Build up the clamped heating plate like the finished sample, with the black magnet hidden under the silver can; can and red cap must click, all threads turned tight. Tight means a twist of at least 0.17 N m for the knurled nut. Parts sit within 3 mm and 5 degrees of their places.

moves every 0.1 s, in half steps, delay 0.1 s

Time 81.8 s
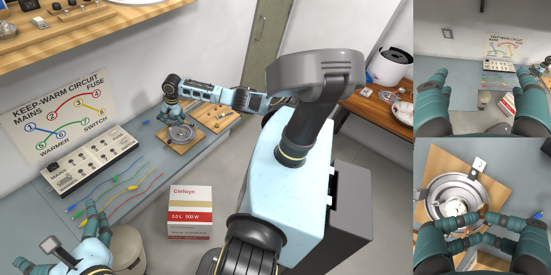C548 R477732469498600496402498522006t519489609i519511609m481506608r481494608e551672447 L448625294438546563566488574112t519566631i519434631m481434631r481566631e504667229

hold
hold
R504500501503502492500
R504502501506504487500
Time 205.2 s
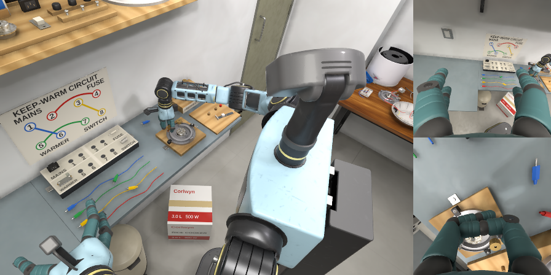C548 R472731462500600500447500585000t519512614i519483584m481526631r481475631e548668448 L448625293438546563566488574112t519566631i519434631m481434631r481566631e504667229

R520500485498350500500
R524500489498350500500
R525498494498350500500
R527498498500350500500e523480520
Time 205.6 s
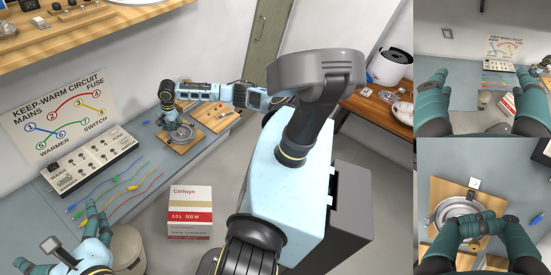C548 R475731460500600500402500518000t519512614i519483584m481526631r481475631e551667451 L448625293438546563566488574112t519566631i519434631m481434631r481566631e504667229

R526498504500350500500e519478519
R525500508500350500500e518478517
R523500511500348498500e514480514
R520498515500348498500
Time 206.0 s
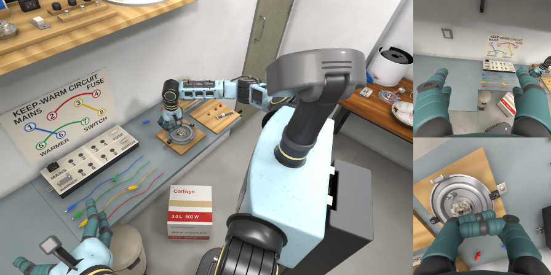C548 R479731461500600500421500439000t519512614i519483584m481526631r481475631e555663453 L448625293438546563566488574112t519566631i519434631m481434631r481566631e504667229

R515498520500348500500
R511498522498350500500
R507498523500350500500
R501498522500350500500
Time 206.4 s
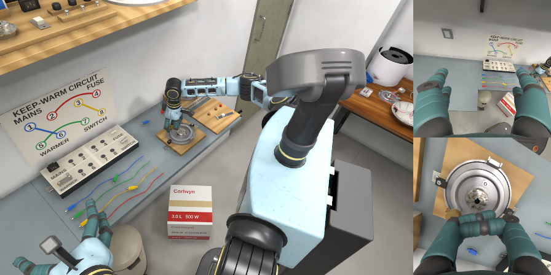C548 R481730464500600500492500400000t519512614i519483584m481526631r481475631e556661455 L448625294438546563566488574112t519566631i519434631m481434631r481566631e504667229

R497500524500348500500
R491500521500348500500
R487498518500348500500
R486498514502356500500
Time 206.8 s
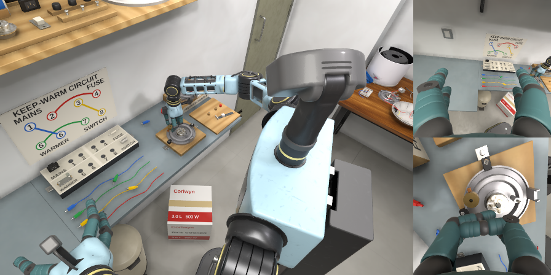C548 R480731468500600499569499427000t519512614i519483584m481526631r481475631e553660455 L448625294438546563566488574112t519566631i519434631m481434631r481566631e504667229

R489498508502396500500
R493498503502440500500
hold
hold
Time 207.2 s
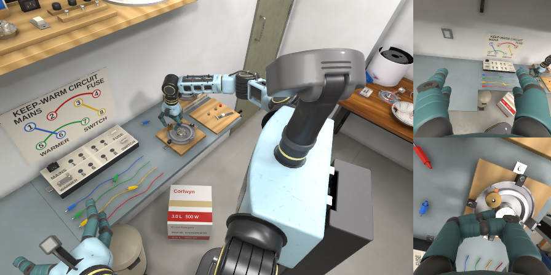C548 R478731469500600500594500465000t519512614i519483584m481526631r481475631e551659454 L448625294438546563566488574112t519566631i519434631m481434631r481566631e504667229

hold
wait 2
Rm500490501r500509502
Rm500480494r500519494
Rr500519494
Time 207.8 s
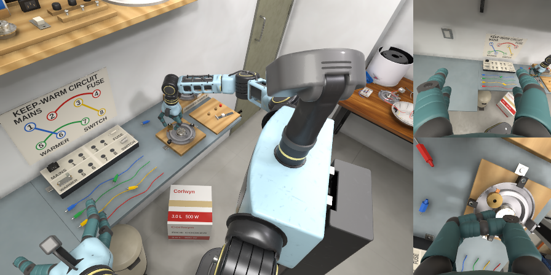C548 R478730469500600500594500465000t519512614i519483584m481522631r481478631e551659454 L448625294438546563566488574112t519566631i519434631m481434631r481566631e504667229

Rm500481493r500519493
Rm500481492r500519492
hold
hold
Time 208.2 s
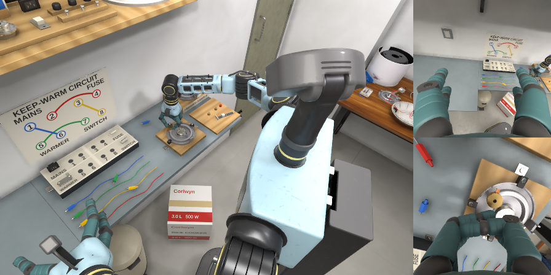C548 R478731469500600501594500465000t519512614i519483584m481517630r481482630e552659454 L448625294438546563566488574112t519566631i519434631m481434631r481566631e504667229

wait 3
R509498495500546502500
R515498492500592502500e513496506
R518498486500628500500
R517498482498642500500
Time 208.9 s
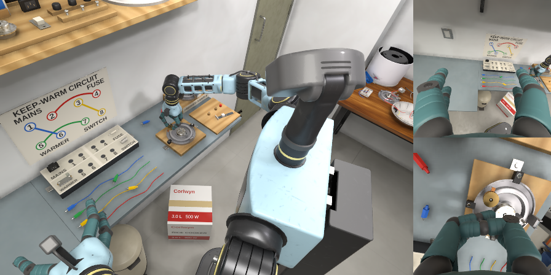C548 R479731468500600501580501441000t519512614i519483584m481517630r481483630e553659455 L448625294438546563566488574112t519566631i519434631m481434631r481566631e504667229

R515498480498646500500
R509496477500648500500
R506496475500650500500
R501496476500650500500
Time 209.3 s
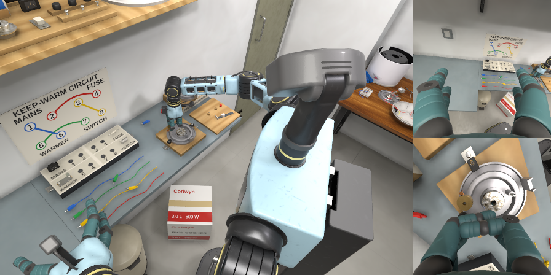C548 R481731465500600500513500401000t519512614i519483584m481517630r481483630e555660455 L448625294438546563566488574112t519566631i519434631m481434631r481566631e504667229

R496496475500650500500
R491498478500650502500
R487496480500650500500
R484496484500650500500
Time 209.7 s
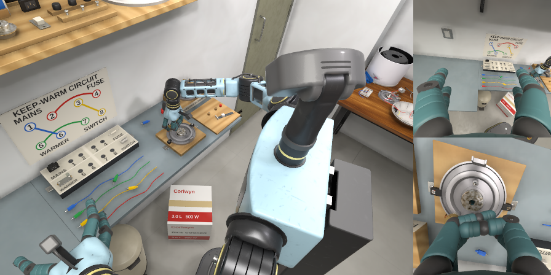C548 R480731462500600500436500423000t519512614i519483584m481517630r481483630e555663453 L448625294438546563566488574112t519566631i519434631m481434631r481566631e504667229

R481496489500650500500e480512487
R479498493502650500500
R478496497502650500500
R479496503502650502500
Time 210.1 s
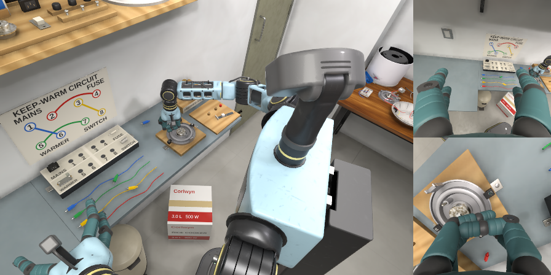C548 R476731460501600500400501495000t519512614i519483584m481517630r481483630e551666451 L448625294438546563566488574112t519566631i519434631m481434631r481566631e504667229

R481496507502650502500
R484496512502650500500
R486496516502650500500
R489496519502646500500
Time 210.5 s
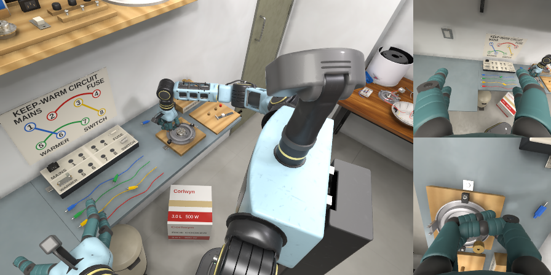C548 R473731461500600500429501571000t519512614i519483584m481517630r481483630e548668448 L448625294438546563566488574112t519566631i519434631m481434631r481566631e504667229

R495496518502626500500e485504490
R498496514502602500500e491502495
R501496510502572500500
R501496506500550500500
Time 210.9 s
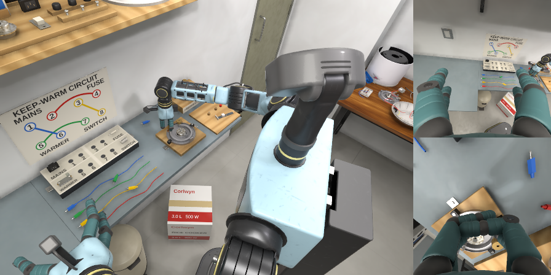C548 R472731464500600500489500599000t519512614i519483584m481517630r481483630e546669447 L448625294438546563566488574112t519566631i519434631m481434631r481566631e504667229

R502498498500492500500
hold
R503498494
hold
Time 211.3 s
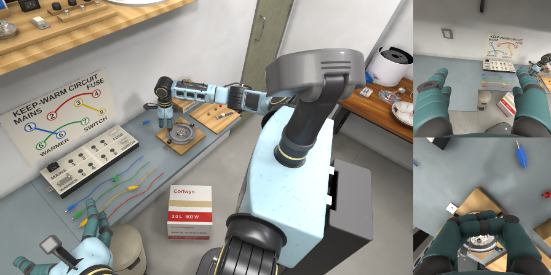C548 R472731464500600500492500600000t519512614i519483584m481517630r481483630e546669447 L448625294438546563566488574112t519566631i519434631m481434631r481566631e504667229

hold
R502498500500510500500
R502498502500520500500
R503498505500530500500
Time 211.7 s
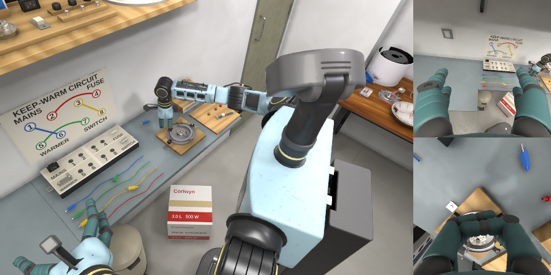C548 R472731464500600500493500600000t519512614i519483584m481517630r481483630e546669447 L448625294438546563566488574112t519566631i519434631m481434631r481566631e504667229

R503498505500532500500
R504498503500524500500
hold
hold
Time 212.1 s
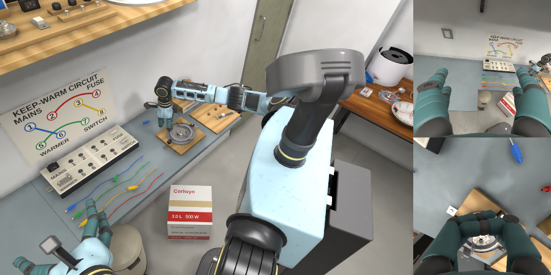C548 R472731465500600500508500600000t519512614i519483584m481517630r481483630e546670447 L448625294438546563566488574112t519566631i519434631m481434631r481566631e504667229

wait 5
R502496498
hold
hold
R504496501500512500500
R504496503500522500500
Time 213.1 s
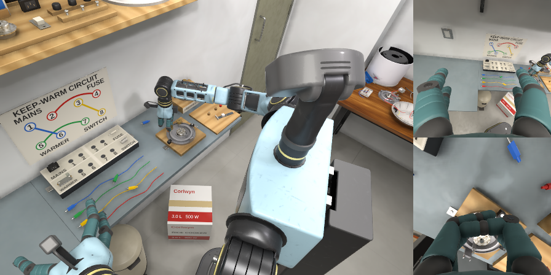C548 R472731465500600500510500599000t519512614i519483584m481517630r481483630e546670447 L448625294438546563566488574112t519566631i519434631m481434631r481566631e504667229

R504496503500530500500
R504496503500532500500
R504498503500524500500
hold
